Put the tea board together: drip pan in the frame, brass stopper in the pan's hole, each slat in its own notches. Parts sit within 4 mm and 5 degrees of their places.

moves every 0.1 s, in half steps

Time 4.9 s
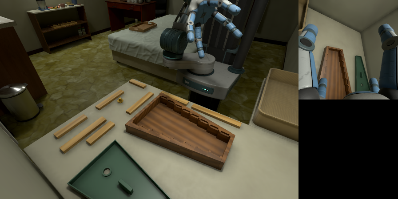C539 R549540383527550418406496467160t500407658i593500658m500593658r407500658e559523493

Rt500501500i503500499m500499500r501500500
Rt500505500i513500493m500500499r500500499
Rt500526507m500485505r515500505
Rt500526506
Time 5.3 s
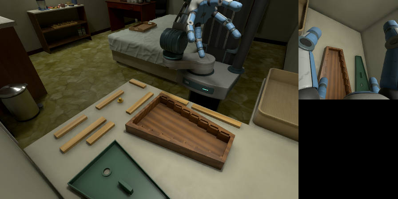C539 R549540383527550418406496467148t500421661i604500652m500587659r413500659e559523493

Rt500526504m500485504r515500504
Rt500519500i502500499m500485503r515500503
Rt500515499m500485503r515500503
Rt500514498m500485502r515500502
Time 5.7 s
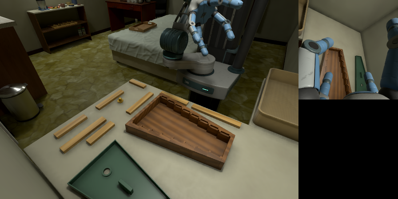C539 R549540383527550418406496467105t500446663i607500651m500570664r430500664e559523493

Rt500512497m500488501r515500501
Rt500510497m500492500r515500501
Rt500509496m500493500r515500500
Rm500494499r515500499
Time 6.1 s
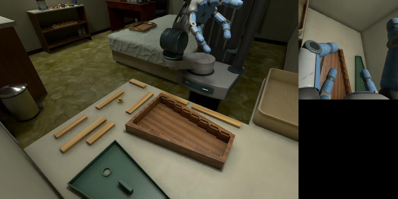C539 R549540383527550418406496467082t500459659i607500651m500559664r447500665e559523493

Rt500504498m500494499r515500499
Rm500495499r515500498
Rm500495499r515500498 B495500500
Rm500495499r515500497 B482500500
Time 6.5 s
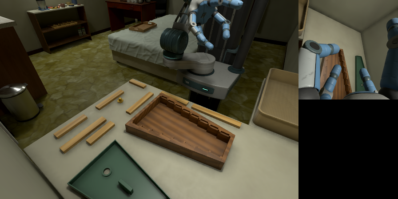C539 R550540384527550418406496467073t500461657i607500651m500553663r464500663e560523493

Rm500495499r514500496 B467500500
Rm500495499r514500496 B457500500
Rm500496498r514500495 B456500500
Rm500496498r514500494 B463500500
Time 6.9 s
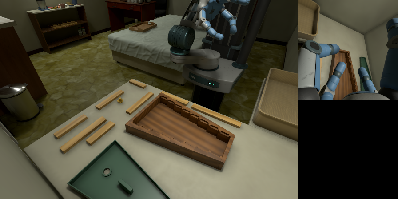C539 R562540399527550417406496467068t500461657i607500651m500547661r481500658e571523506

Rm500496498r513500494 B476500500
Rm500495498r513500493
Rm500495498r513500493
Rm500495498r512500492
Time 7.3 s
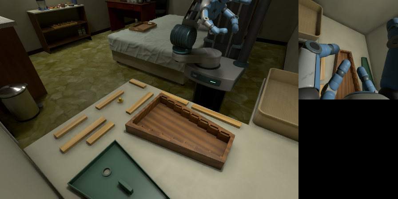C539 R564540401527550418406496467062t500461657i607500651m500542659r496500650e575523511

Rm500496498r512500492
Rr511500491
Rr511500491
Rr510500491
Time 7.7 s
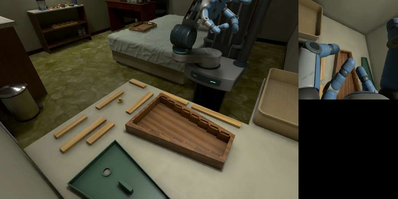C539 R564540401527550418406496467059t500461657i607500651m500539658r508500640e575523511

Rr510500490
Rr510500490
Rr509500489
Rr507500490
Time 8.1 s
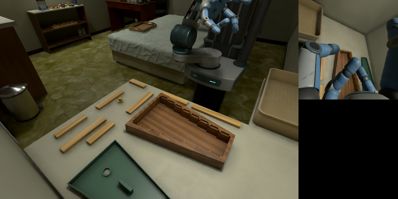C539 R564540401527550418406496467059t500461657i607500651m500539657r519500629e575523511

R498500498r505500492
R492496490500502498500r503500493
R481492477500504498500r502500494
R470490462503508497500r501500495
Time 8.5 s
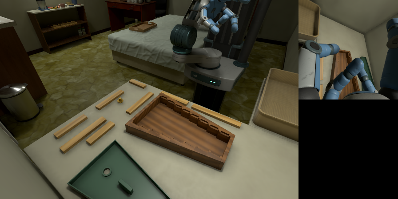C539 R561539398526550417405497469059t500461657i607500651m500539657r523500621e573521509

R458488450503512497500r501500495
R449484437503514495500r501500495
R439484425503516495500r501500495e474464433
R430488412504518493500r501500495e473462420
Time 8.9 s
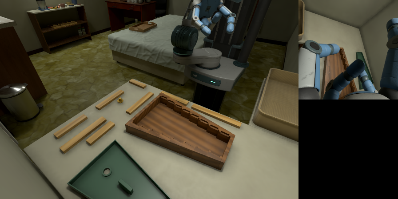C539 R549536384519552417402502479059t500461657i607500651m500539657r524500615e568514498

R424492401506520493500r500500495e466462412
R415498395506522493500r500500495e462464403
R409506387506526493500r500500495e462468395
R406516382507528495500r500500495e461472389
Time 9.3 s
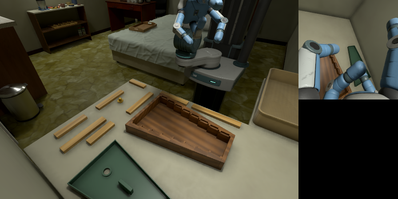C539 R530537360509556417400509495059t500461657i607500651m500539657r524500609e559506476

R404526380509528496500r500500495e463476381
R404536382509528496500r500500495e465484375
R407550385509530496500r500500495e468494376
R412562390511530498500r500500495e472502377
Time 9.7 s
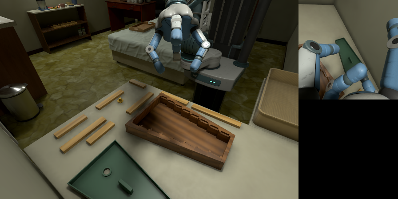C539 R510546336495563422402512516059t500461657i607500651m500539657r524500604e550503450

R419570398511530498500r499500495e478510378
R424580409513528499500r499500495e484518382
R434586420512528501500e488526389
R442590431512526503500e492534398
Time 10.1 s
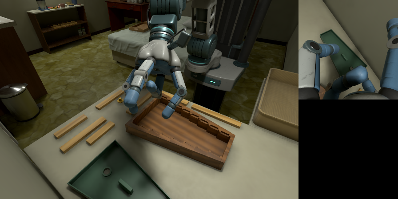C539 R494564317482570431407511536059t500461657i607500651m500539657r524500599e545507424

R451592444512524503500e499538405
R459592456512524503500e503540415
R467588466512522503500e504542427
R475584476511518505500e506542438
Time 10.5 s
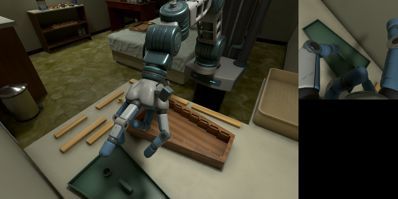C539 R485583308471576442414506551059t500461657i607500651m500539657r524500598e544516405

R479576483509516504500e510540447
R486564489507514504500e510536457
R491552494507512504500e509530467
R492538498505508503500e508524475
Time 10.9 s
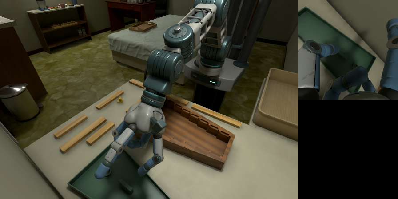C539 R482597306465579450419501559059t500461657i607500651m500539657r524500598e545523396

R496526499504504501500
R498514500502502500500
hold
hold
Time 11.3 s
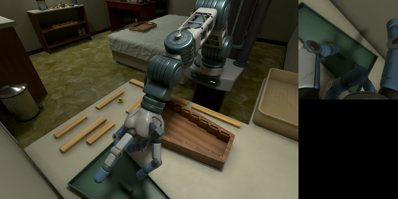C539 R481599306464579451420500560059t500461657i607500651m500539657r524500598e545526394

hold
hold
R497514495
R492532490
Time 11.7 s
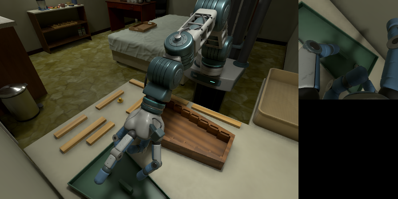C539 R481601305464579451420500560059t500461657i607500651m500539657r524500598e545526393

R487550487
R485556484
R487558485
R492556488
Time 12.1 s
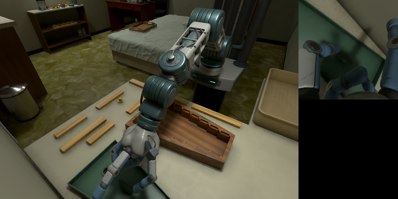C539 R478614302464580451420500560059t500461657i607500651m500539657r524500598e541534389

R495544495
R498530500
hold
R500504500
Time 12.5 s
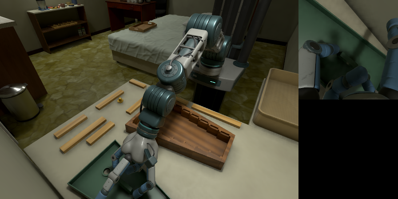C539 R478619302464579451420500560059t500461657i607500651m500539657r524500598e540537387

hold
hold
Rt500506500m500494501
hold
